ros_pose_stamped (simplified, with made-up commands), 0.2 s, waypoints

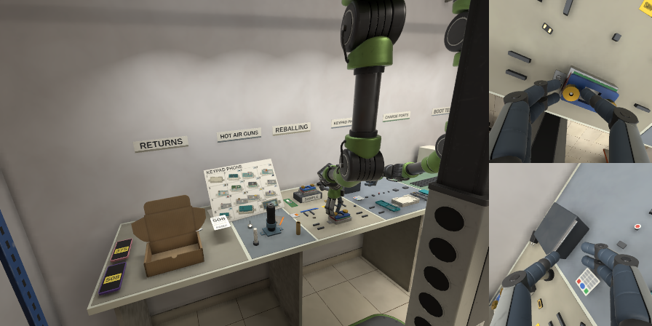R 532 -299 893, 75 -13 -65, -55 -67 -50, 32, tips 0 -25 145, 12 24 146, -12 24 146. L 381 37 832, -1 1 -100, 31 -95 -2, 30, tips 0 24 146, 12 -23 147, -12 -23 147. Base. Camera -428 755 1411, 91 -30 -28, -32 -94 -7
right_pose: {position: {x: 0.5317, y: -0.2989, z: 0.8931}, orientation: {x: -0.819, y: 0.391, z: -0.403, w: 0.116}}
right_gripper: {position: 0.0322}
right_thumb: {thumb_x: 0.0000, thumb_y: -0.0252, thumb_z: 0.1454}
right_index: {index_x: 0.0115, index_y: 0.0242, index_z: 0.1464}
right_middle: {middle_x: -0.0115, middle_y: 0.0241, middle_z: 0.1465}
left_pose: {position: {x: 0.3813, y: 0.0365, z: 0.8325}, orientation: {x: -0.988, y: -0.156, z: 0.004, w: 0.008}}
left_gripper: {position: 0.0304}
left_thumb: {thumb_x: 0.0000, thumb_y: 0.0244, thumb_z: 0.1458}
left_index: {index_x: 0.0115, index_y: -0.0230, index_z: 0.1465}
left_middle: {middle_x: -0.0115, middle_y: -0.0230, middle_z: 0.1465}
base: {forward: 0.0000, left: 0.0000, turn_left: 0.000}

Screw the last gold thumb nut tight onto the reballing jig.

right_pose: {position: {x: 0.5318, y: -0.2989, z: 0.8930}, orientation: {x: -0.820, y: 0.391, z: -0.403, w: 0.115}}
right_gripper: {position: 0.0321}
right_thumb: {thumb_x: 0.0000, thumb_y: -0.0246, thumb_z: 0.1457}
right_index: {index_x: 0.0115, index_y: 0.0241, index_z: 0.1464}
right_middle: {middle_x: -0.0115, middle_y: 0.0242, middle_z: 0.1461}
left_pose: {position: {x: 0.3809, y: 0.0352, z: 0.8329}, orientation: {x: -0.936, y: -0.351, z: -0.001, w: 0.003}}
left_gripper: {position: 0.0236}
left_thumb: {thumb_x: 0.0000, thumb_y: 0.0193, thumb_z: 0.1457}
left_index: {index_x: 0.0115, index_y: -0.0190, index_z: 0.1465}
left_middle: {middle_x: -0.0115, middle_y: -0.0191, middle_z: 0.1465}
base: {forward: 0.0000, left: 0.0001, turn_left: 0.000}
